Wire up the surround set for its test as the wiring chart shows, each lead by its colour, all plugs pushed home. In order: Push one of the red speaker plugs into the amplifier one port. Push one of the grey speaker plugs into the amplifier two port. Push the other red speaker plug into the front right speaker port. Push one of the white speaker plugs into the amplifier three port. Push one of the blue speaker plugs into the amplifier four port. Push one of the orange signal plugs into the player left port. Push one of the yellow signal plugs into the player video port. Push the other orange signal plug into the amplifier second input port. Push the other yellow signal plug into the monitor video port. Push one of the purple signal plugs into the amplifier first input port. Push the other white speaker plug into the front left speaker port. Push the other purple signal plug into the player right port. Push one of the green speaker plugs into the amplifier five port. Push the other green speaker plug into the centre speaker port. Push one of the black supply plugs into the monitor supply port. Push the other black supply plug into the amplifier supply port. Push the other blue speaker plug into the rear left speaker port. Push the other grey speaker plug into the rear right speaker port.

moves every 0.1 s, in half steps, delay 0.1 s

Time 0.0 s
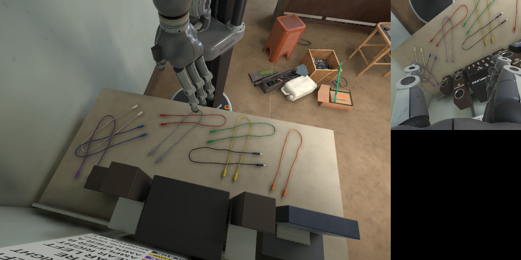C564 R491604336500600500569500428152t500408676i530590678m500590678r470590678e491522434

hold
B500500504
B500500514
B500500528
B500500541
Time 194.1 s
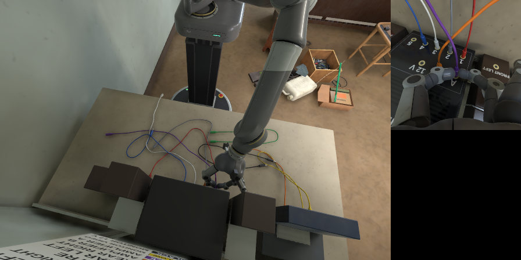C564 R521686274466580452594531485004t500486658i530625657m500514661r470626656e568570382

R498500489
R500498492
R499498494
hold
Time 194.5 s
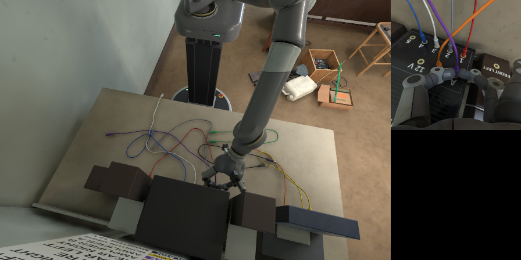C564 R521686273466581451594531486004t500487658i530625657m500514661r470626656e567570381

hold
hold
hold
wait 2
R498500500t500505497i500501499m500493496
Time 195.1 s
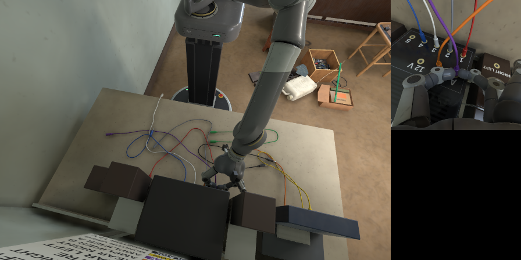C564 R521686273466580451594531486004t500487658i530625657m500514661r470626656e567570381

Rt500501499i500501500m500498499
R498502501498498500500t500499500m500501500
R499504504496494501500t500497500i500499501m500503500
R498508508492490500500t500496500i500499501m500504500
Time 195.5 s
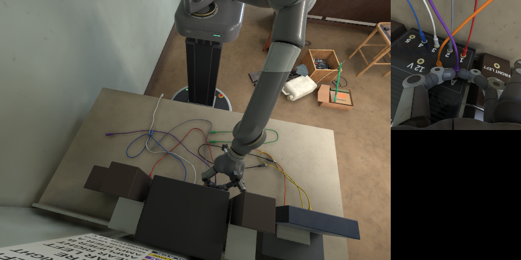C564 R521686273467580450594531486005t500487658i530626656m500514661r470626656e566569381

R500512510488484499500t500495500m500504500
R500510510487484501500m500503500
R502506509490486500500m500501500
R505504505494492499500
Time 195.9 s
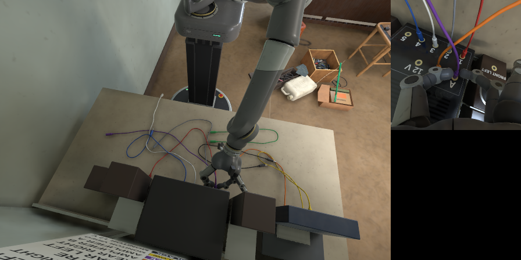C564 R521688274471576441595531493013t500482658i530625657m500519661r470626656e563565380

R501500502t500499500m500499499r500499501
hold
hold
Rm500499500
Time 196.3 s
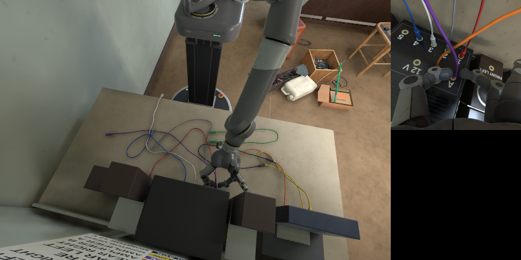C564 R521689275474574438595530496014t500481657i530625657m500518660r470625656e560563379

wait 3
Rt500504501m500496500
Rm500495500
Rm500495500
Rt500499500m500495500
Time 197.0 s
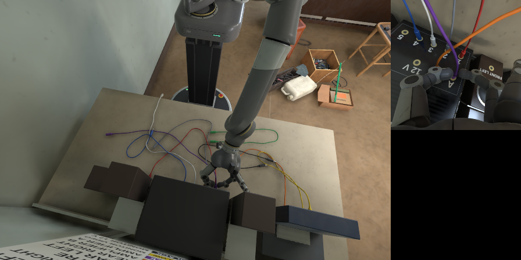C564 R521689275474574438595530496009t500483658i530625657m500515660r470625657e560563379

Rt500500499m500499499
Rt500505497i500496503m500491495r500498502
Rt500511494i500493506m500485490r500494505
Rt500514492i500493506m500480487r500491508
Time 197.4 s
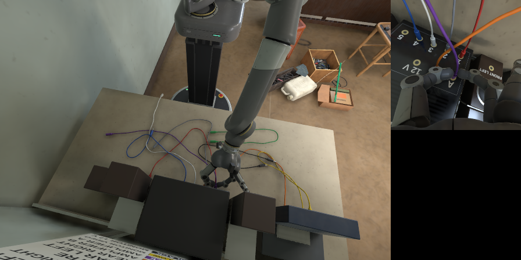C564 R521689275474574438595530496006t500483658i530624658m500512660r470624657e560563379

Rt500514492i500492506m500480487r500492507
Ri500492506r500492506
Rt500514491i500492506m500479487r500492506
Ri500492505r500494504
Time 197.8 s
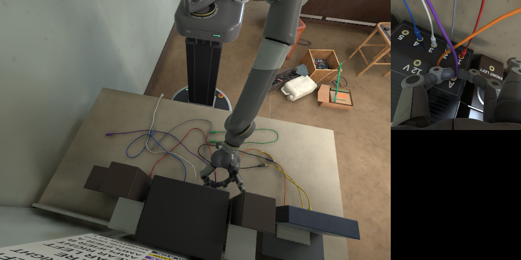C564 R521689275474574439595530496003t500484658i530614665m500511659r470615665e560563379

Rt500515491i500492505r500498501
Ri500492505
Ri500492505r500502499
R500500498
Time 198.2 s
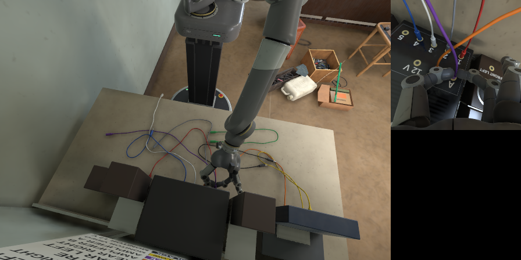C564 R521689275474574439595530496003t500484658i530605671m500511660r470604673e560563379

R501500496
R501498494
R500498490
R498496483
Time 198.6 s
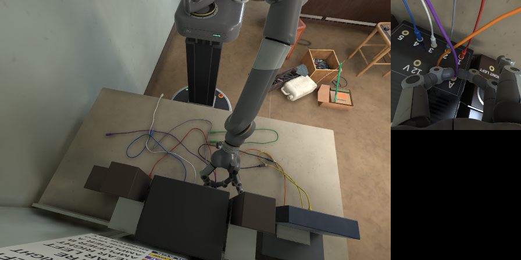C564 R521689275474575439595530496003t500485658i530599675m500511660r470607671e560563379

R497496479
R498494475
R498494475
R496494472
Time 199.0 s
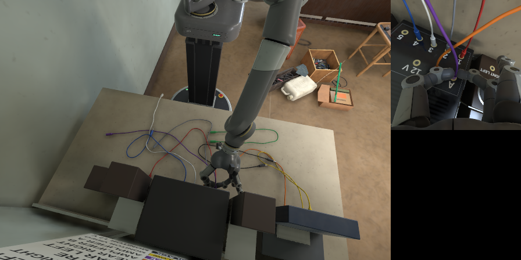C564 R521689274474575439595530496003t500485658i530599675m500511659r470607671e560564379

hold
hold
hold
R498496483
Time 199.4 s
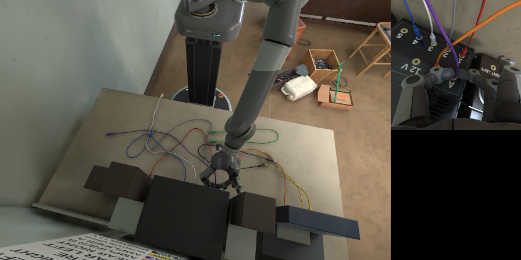C564 R521689273473575439595530496003t500485658i530599675m500511659r470607671e560564379

R497496485t500509494i500506496m500486491r500505496
R498496489t500499498i500517489m500499498r500509493
R499498496500500500500t500492500i500518488m500509501r500517486
R500496500t500491501i500516489m500511502r500518486
R501492506t500491501i500512490m500512502
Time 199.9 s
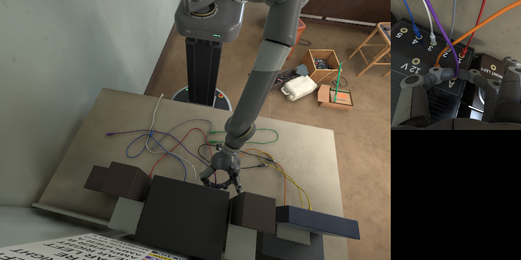C564 R521689273473575439595530496006t500483657i530612667m500513658r470610669e560564379

R500482516t500495501m500505501
R502472525t500499500m500501500r500504496
R505464540500502500500
R505460557500504498500
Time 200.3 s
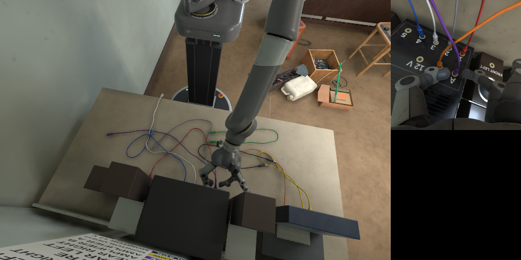C564 R521685276474575439595530496024t500475658i530624657m500522660r470624658e561560381

R490460569501512496500r500504497
R467466578501522494500r500503497
R440474580500532492500r500503497
R417482579498540489500
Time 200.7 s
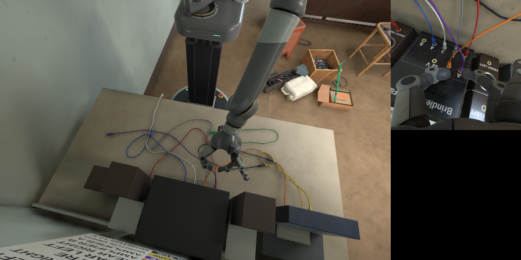C564 R519676291471576441595527487023t500476658i530624657m500522660r470624658e563548390

R405490578499546487500
R401496579499548487500
R401502579497548487500
R401504579495548486500e456478485
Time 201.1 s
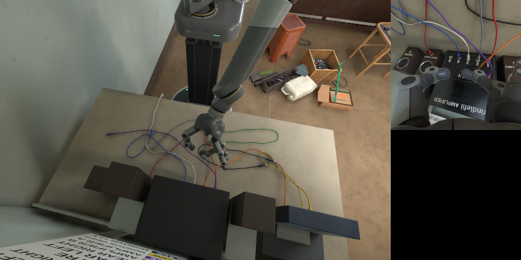C564 R499674309461578451588518457022t500476658i530624657m500522660r470625657e560541392

R399508579495548488500e449480482
R401510579493546488500e443484478
R405514580492546490500e436486475
R403516578492546490500e424488472
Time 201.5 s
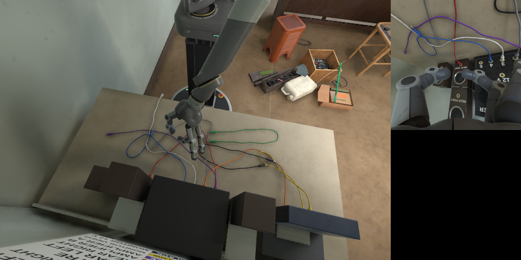C564 R478675327453580462569506428022t500476658i530624657m500522660r470625657e548536389

R403522580492546492500e417494470
R405524578490544491500e408498470
R411528573489542493500e407504470
R418530567491540496500
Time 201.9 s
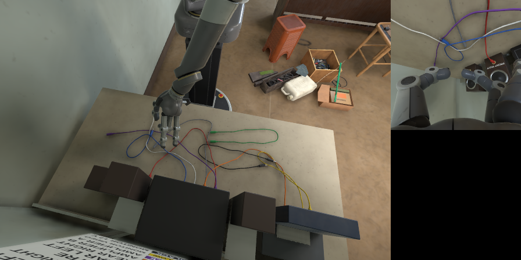C564 R456680344448581474539496408022t500476658i530624657m500522660r470625657e529534382

R434528554493532496500
R451522540493522496500
R471514526496514499500
R485508513498508500500
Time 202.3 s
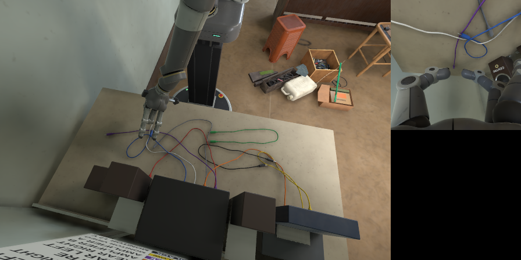C564 R441686357445581482516489402022t500476658i530624657m500522660r470625657e512537377

hold
R500500500
hold
hold
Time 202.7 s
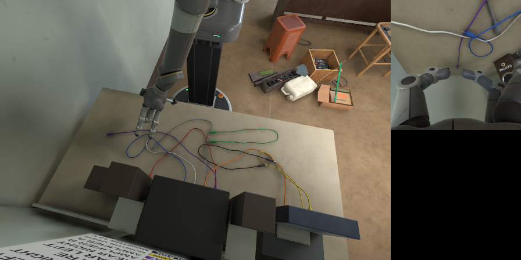C564 R439687358444581483512488402022t500476658i530624657m500522660r470625657e510537376

R501498504500496498500
R500494508501488496500
R501490521504476491500
R503488530508464485500
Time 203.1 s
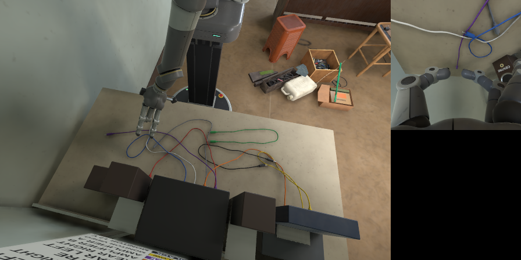C564 R440686359446582481516488402022t500476658i530624657m500522660r470625657e507535378

R504490534508456483500
R504494536510452482500
R505502538513450480500
R507508541515448481500
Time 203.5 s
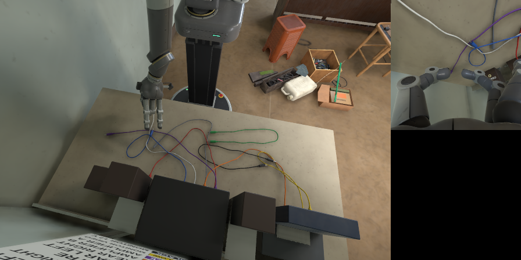C564 R441685366463589473544491411022t500476658i530624657m500522660r470625657e487526389

R506516543518444484500
R506522543520442484500
R507530541522444487500
R505538540523446489500
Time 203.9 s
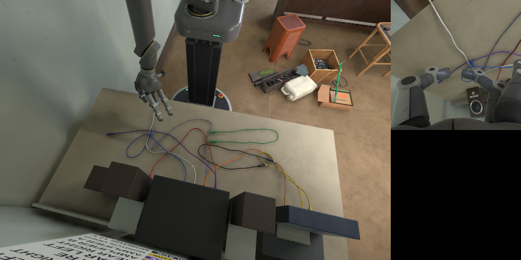C564 R443688375485595475576495436022t500476658i530624657m500522660r470625657e468524401

R508542537523450491500
R507542532518456494500
R505534524513468497500
R503522513509482498500
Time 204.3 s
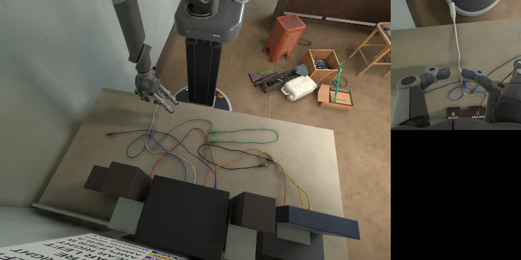C564 R445697383498599487595498469022t500476658i530624657m500522660r470625657e455530405

R503510505504492499500
R501504502
hold
hold
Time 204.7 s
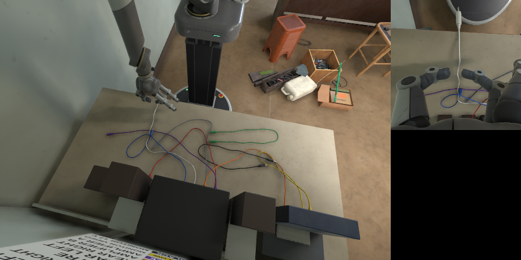C564 R445700385500600491597498477022t500476658i530624657m500522660r470625657e453533404

R502508499
R505518495
R511532490
R513542489
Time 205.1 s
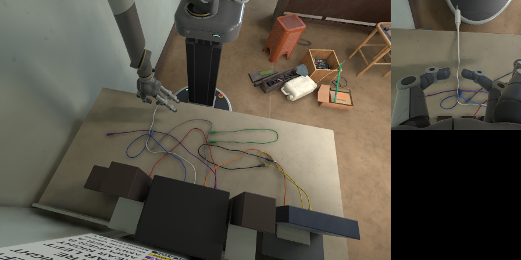C564 R446703384500600491597498477022t500476658i530624657m500522660r470625657e453535401

R508540492
R503532497
R502520500
R501512502
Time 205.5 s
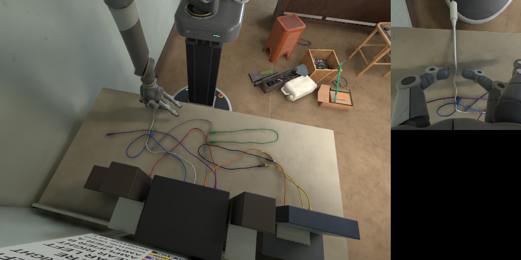C564 R448711383500600491597498477022t500476658i530624657m500522660r470625657e455543392

R500504500
hold
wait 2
R500502500t500505500m500495500
hold
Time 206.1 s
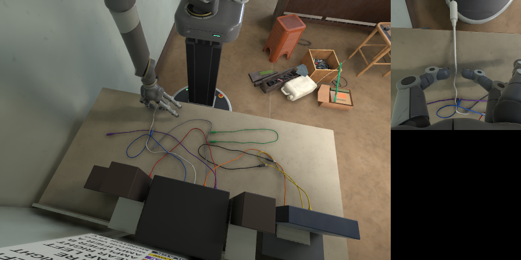C564 R448712383500600491597498477022t500476658i530624657m500522660r470625657e455544391

Rm500495500
Rt500503500m500495500
Rt500503500m500495500
Rt500503500m500495500
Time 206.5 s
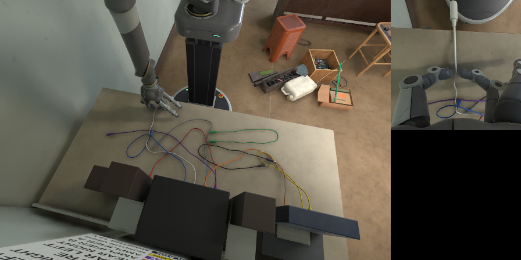C564 R448712383500600491597498477012t500481658i530624657m500516660r470625657e455545391

Rt500504500m500495500
Rt500504500m500495500
Rt500504500m500495500
Rt500504500m500495500
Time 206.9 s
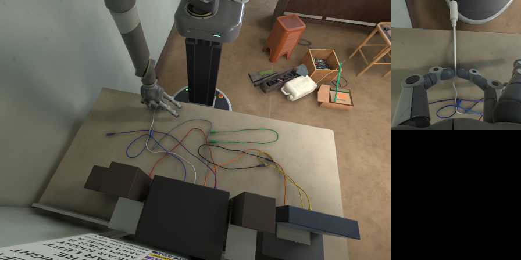C564 R448712383500600491597498477003t500484658i530624657m500510660r470625657e455545391

Rt500505500m500494500
Rt500505499m500494499
Rt500503498i500500501m500494497r500499501
Rt500509494i500497503m500485491r500494505
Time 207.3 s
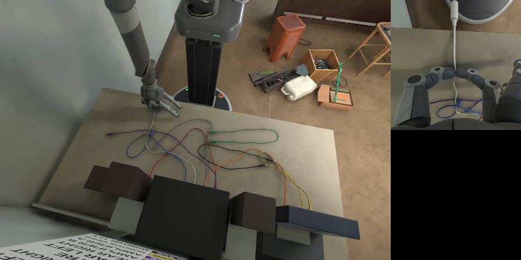C564 R448712383500600491597498477000t500486660i530624657m500508662r470625657e455545391

Rt500514490i500493506m500478484r500493506
R500496500t500516489i500493506m500476482r500492506
R500492500500500498500t500515490i500492506m500478484r500492506
R500490500500500492500t500514491i500492506r500492506
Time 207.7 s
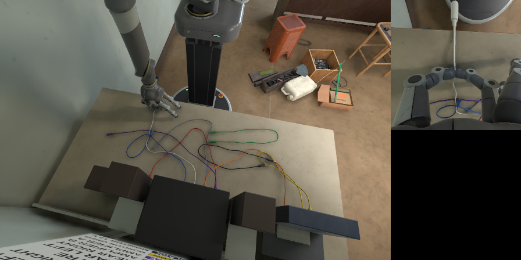C564 R448712383500600491597498477000t500488658i530619661m500505660r470618662e455544391

R494488499499500487500i500492506r500492505
R488490497497500487500i500492505r500492505
R488488497495500486500i500492505r500492505
R490490498495502485500i500492505r500492505
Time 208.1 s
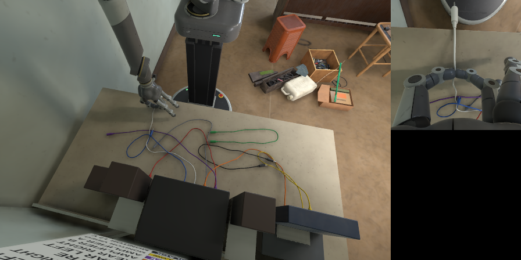C564 R447710383507599490597491477000t500488658i530610668m500506660r470608669e443543404

R487492495496502483500i500492505r500492505e421530615
R485494494496500483500i500492504r500492504
R485492494494500482500
R487494495494500482500i500496502
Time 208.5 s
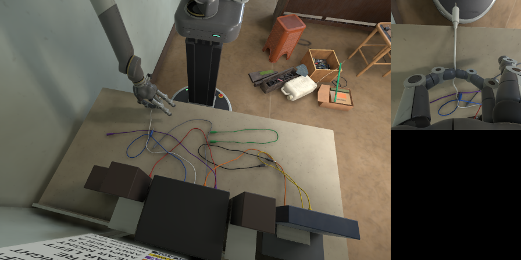C564 R445708382518598487595479477000t500488658i530601674m500506660r470599674e428548427

R483494494494500482500i500496501r500497501e464542574
R470496487495500485500i500497501e473540551
R456500477496500489500
R447504473
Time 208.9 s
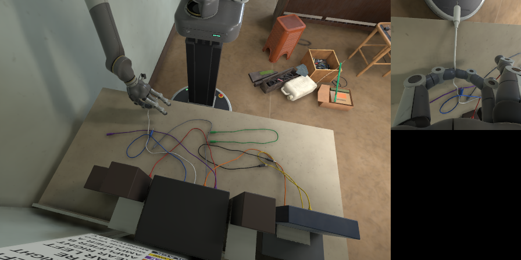C564 R440706380530594484592467478000t500488658i530595676m500506660r470595676e419557443

R443506472
R443506472
R443506472
R443504472
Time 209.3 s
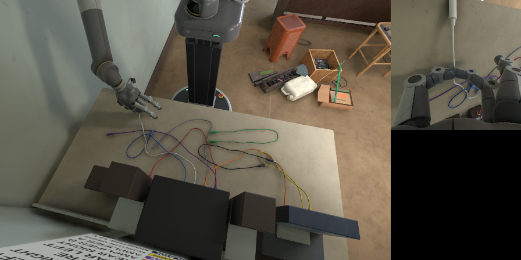C564 R428707374533593483591464479000t500488658i530595676m500506660r470594676e416565445

R448504475
R461502481
R478502489
R491500496
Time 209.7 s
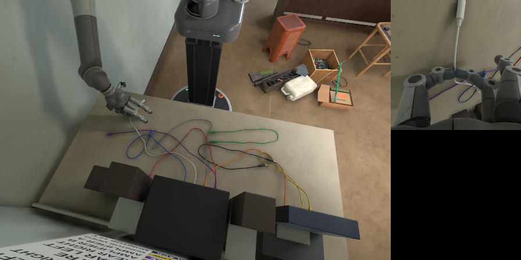C564 R417708368533593483591464479000t500488658i530595676m500506660r470594676e415570443

R498500500
R500500500
hold
Rm500479485r500501500
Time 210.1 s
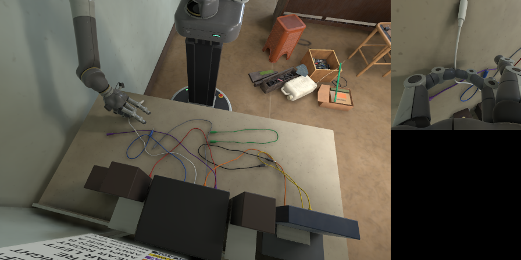C564 R416708368532593483591465479000t500488658i530595676m500506660r470594676e415571443

Rt500508494i500508496m500487490r500508496
Rt500497499i500517491m500503497r500517491
Rt500488502i500523487m500514500r500526484
R500500500500500498500t500487502i500517489m500516501r500521486
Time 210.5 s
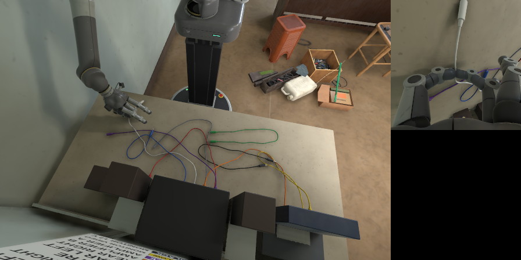C564 R416708368532593483591465479000t500487657i530606671m500508659r470606671e415571443

Rt500488501i500515489m500515501r500514489
Rt500495499i500506495m500507500
Rt500499499i500509492m500501500r500505496
Ri500505496
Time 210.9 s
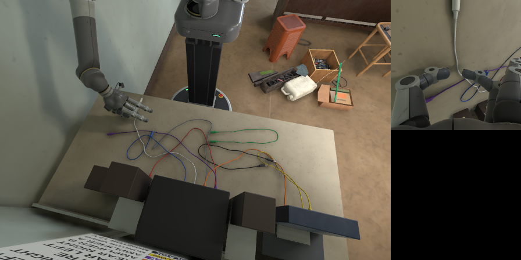C564 R416708368533593483591464478024t500475658i530621661m500523660r470621660e415571443

Ri500503497r500503497
Rr500501499
R500498500
R500494500
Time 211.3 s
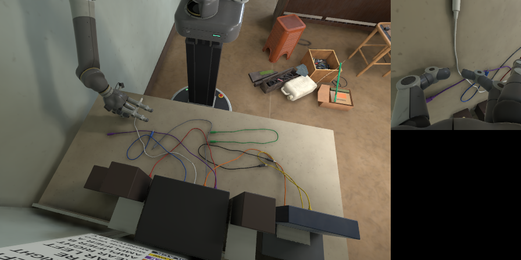C564 R416708368533593483591464478022t500476658i530624657m500522660r470625657e415571443

R500484500
R500474500
R500468500
R500466500
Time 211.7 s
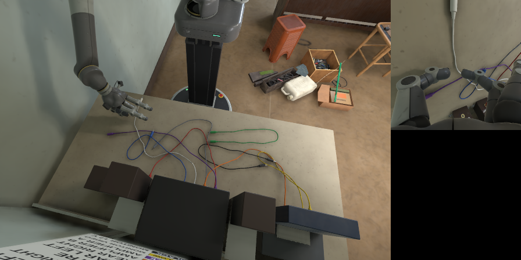C564 R416704368533593483591464478022t500476658i530625657m500522660r470625657e415568443

R500476500
R500486500
hold
hold
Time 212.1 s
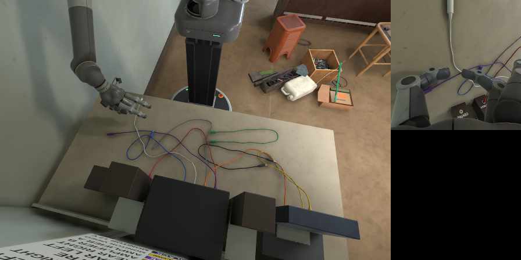C564 R416699368533593483591464478022t500476658i530625657m500522660r470625657e416564445

hold
R502498500500506502500
R501494502500512502500
R502488509497524503500
R505484514495538505500
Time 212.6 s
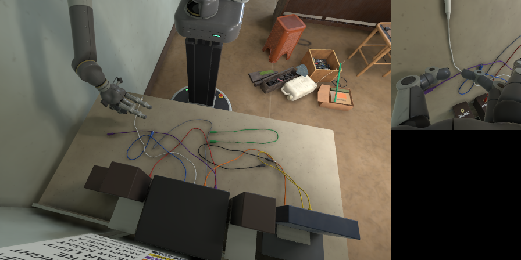C564 R416699368531593482590465474022t500476658i530625657m500522660r470625657e417563445

R508482518494552507500
R508484520494558509500
R508486518494560509500
R508488518496562509500
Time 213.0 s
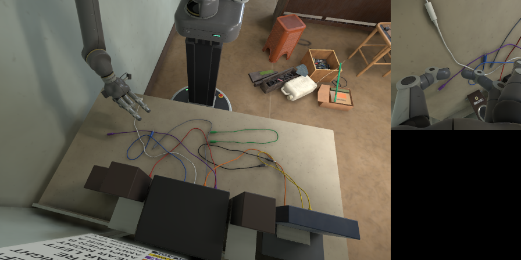C564 R417695371517593469577467445022t500476658i530625657m500522660r470625657e421551449

R508490518498562510500
R510492517500560510500
R509494514499558512500
R507494514501558513500
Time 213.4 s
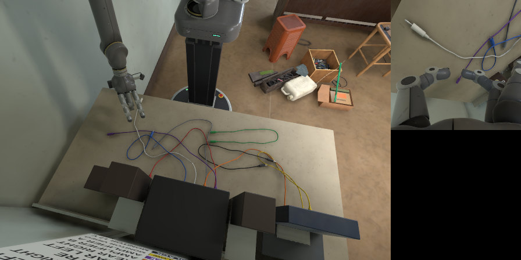C564 R418693375495593464545470416022t500476658i530625657m500522660r470625657e432537436

R506494516504558511500
R505496514505558512500e571484402
R505498514505558512500e574492405
R507500512508556510500e580498404
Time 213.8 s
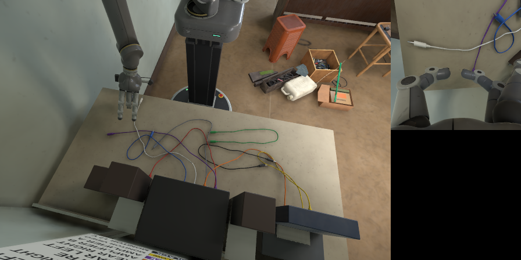C564 R419692379473592472506473404022t500476658i530625657m500522660r470625657e446531415

R508500510508552508500e584504407
R506502510508548508500e585510411
R506504510509546506500e588516416
R505504505507538506500e583518427
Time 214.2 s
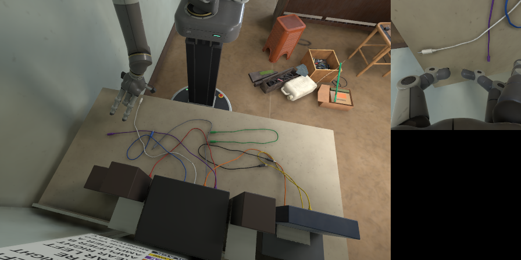C564 R419692382459591490468476408022t500476658i530625657m500522660r470625657e462531397

R506502501507530504500e572518441
R505504503508526502500
R505506505506524501500e575528446
R504504501503522503500e559526459
